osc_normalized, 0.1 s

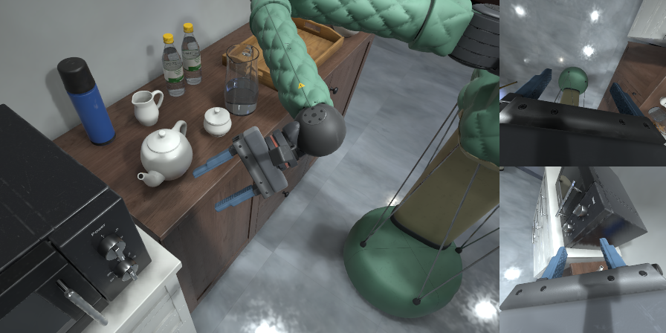R 800 -506 1144, 76 -50 -42, -6 -69 72, 62. L 713 -10 1290, 0 0 -100, 0 -100 0, 110. Camera 1028 -281 1597, -53 -35 -77, -60 80 5

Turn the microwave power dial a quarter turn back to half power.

[0.102, 0.021, -0.039, -0.085, 0.043, -0.054, -0.13, 0.000, -0.001, 0.000, 0.000, 0.000, 0.000, -1.00]
